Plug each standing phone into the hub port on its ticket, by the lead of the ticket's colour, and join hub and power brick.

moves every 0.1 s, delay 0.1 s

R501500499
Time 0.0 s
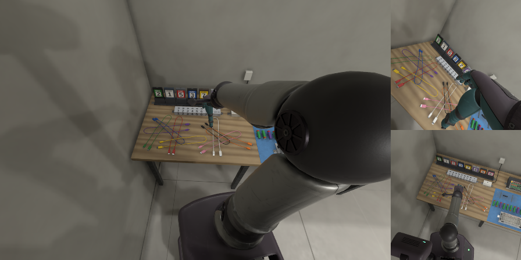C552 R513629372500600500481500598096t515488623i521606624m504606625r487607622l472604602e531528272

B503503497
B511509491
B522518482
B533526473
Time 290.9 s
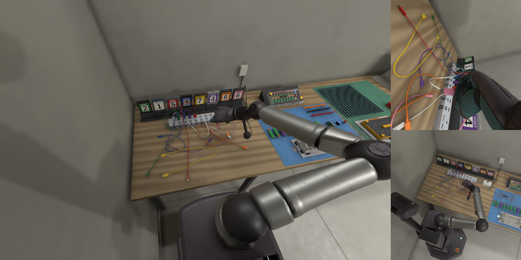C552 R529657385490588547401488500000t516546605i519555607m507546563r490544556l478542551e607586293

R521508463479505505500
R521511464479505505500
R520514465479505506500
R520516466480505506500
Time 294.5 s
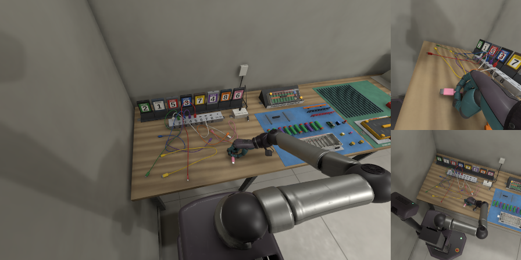C552 R548688350463589475411473536000t516546605i519555607m507546563r490544556l478542551e613603285

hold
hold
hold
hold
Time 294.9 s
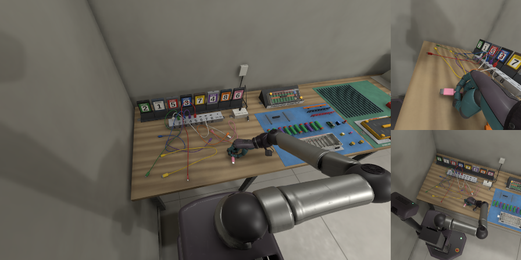C552 R548688350463589475411473536000t516546605i519555607m507546563r490544556l478542551e613603285

R499500499499500498500
R499501499497501496500
R498502500495501492500
R498503500494501490500
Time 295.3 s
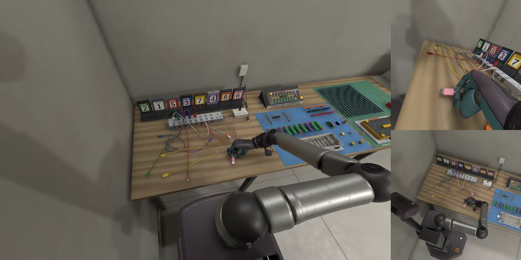C552 R548688350464590474410475536000t516546605i519555607m507546563r490544556l478542551e613602286

R498503500493501488500
R499503500493502488500
R499502500493502489500
R499502500495501491500
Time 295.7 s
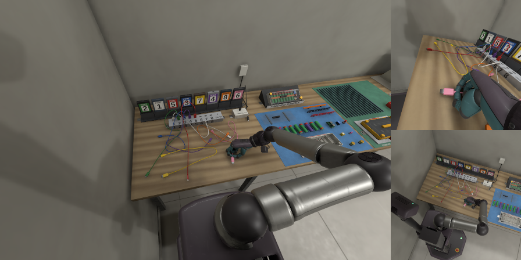C552 R548689350474591468409488539000t516546605i519555607m507546563r490544556l478542551e611596291

R499501499497501494500
hold
R500500499499500498500
hold
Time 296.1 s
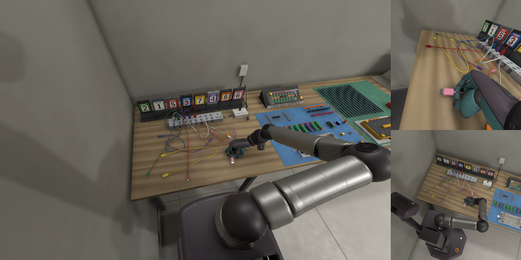C552 R548690350481591464409497540000t516546605i519555607m507546563r490544556l478542551e608591295

hold
hold
hold
hold
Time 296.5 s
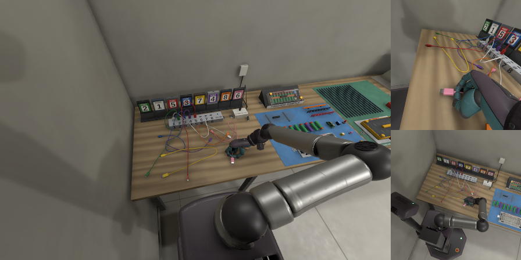C552 R548690350482591463408498540000t516546605i519555607m507546563r490544556l478542551e608591295

hold
hold
Rt503506496i501494497m500499501r500499500
Rt502496500i500501499m499499505r500498504l500499501
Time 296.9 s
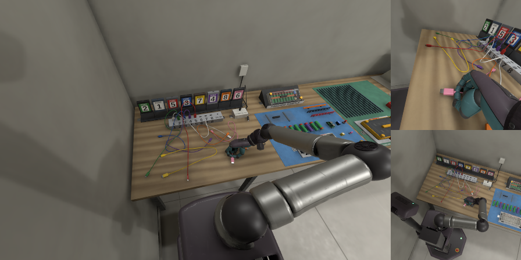C552 R548690350482591463408498540000t516546605i519555607m507546563r490544556l478542551e608591295

Rt502486501i499508501m499498508r500498507l501498505
Rt501482501i498511501m500499506r500498508l501498508
Rt501483501i499509501
Rt500492500m500500502r500499503
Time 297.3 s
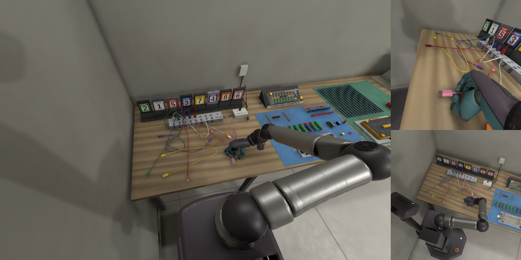C552 R548690350482591463408498540004t517534606i518562607m506543570r490541563l479540556e608591295

Rt500498500i500501500m500500504
Rt500501500
hold
hold
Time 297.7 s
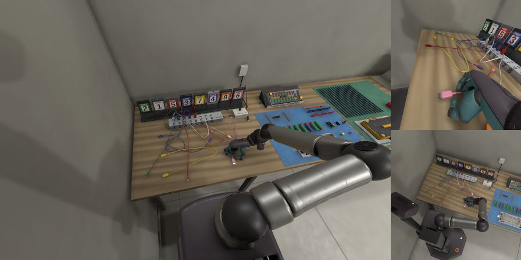C552 R548690350482591463408498540013t517527606i517567608m506543573r490540566l479539559e608591295

hold
hold
R499499499
R499498499
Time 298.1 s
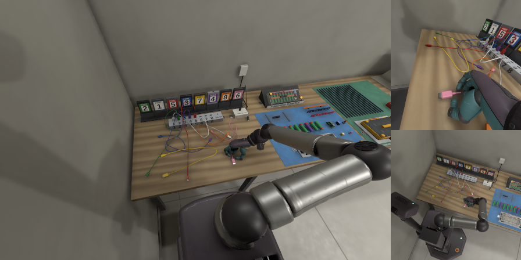C552 R548690350482591463408498540013t518527606i517567608m507543574r490540566l479540559e608591295

R498496499500498500500
R498494498499496500500
R497493498498492500500
R496493497497488500500e495500513
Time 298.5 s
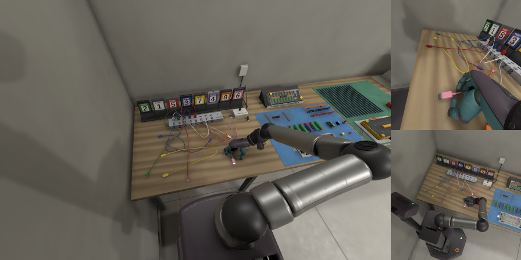C552 R548689350482591462407498538013t517527606i517567608m507543574r490540566l479540559e608590296

R495492496497485499500e494501516
R494492495497483499500e492500519
R494492496497484499500
R496494497497487500500
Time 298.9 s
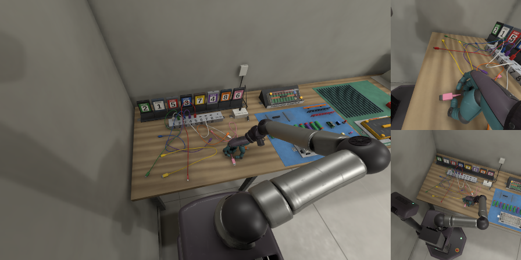C552 R547687349488590458403499525013t517527606i517567608m507543574r490540566l479540559e606590300

R497496497498491500500
hold
hold
R499499499
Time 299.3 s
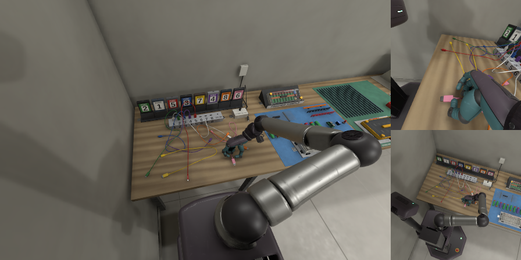C552 R546685348493589454401500514013t517527606i517567608m507543574r490540566l479540559e604590304

hold
hold
R500500499500497500500
R501500498500494500500
R501502496500488499500
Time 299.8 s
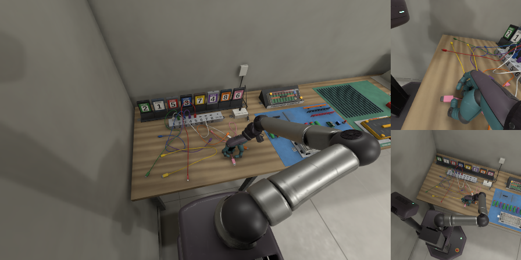C552 R546685348494589454401500512013t517527606i517567608m507543574r490540566l479540559e604590305

R501503495500484499500
R501504494500482499500
R501505494500482500500
R501507495500487500500
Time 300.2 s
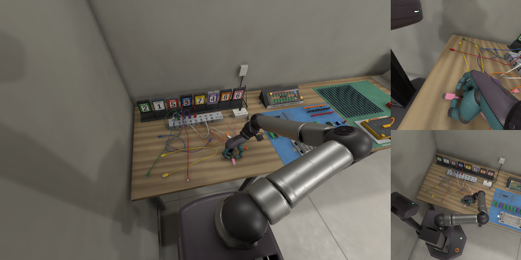C552 R547686346502589454400500496013t517527606i517567608m507543574r490540566l479540559e602591308

R501509497500491500500
R500509498
R500507498
hold
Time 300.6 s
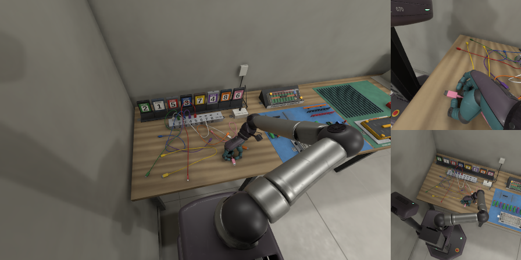C552 R547689346507589454401500486013t517527606i517567608m507543574r490540566l479540559e601593312

R500502499
hold
hold
hold
